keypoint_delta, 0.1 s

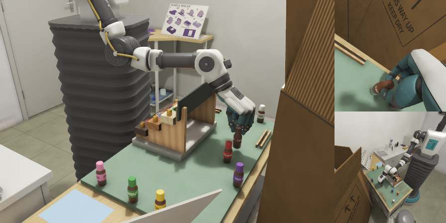R 216 422 748, 0 100 0, 85 0 -53, 6, tips 15 31 124, 16 60 125, 7 44 70, -10 40 62, -21 40 56. Base. Camera 513, 0 43 90, 100 0 0

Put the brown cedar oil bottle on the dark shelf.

R496449505503499493496499505t501512497i502489497m500500498r500500498l500500498 B500500500
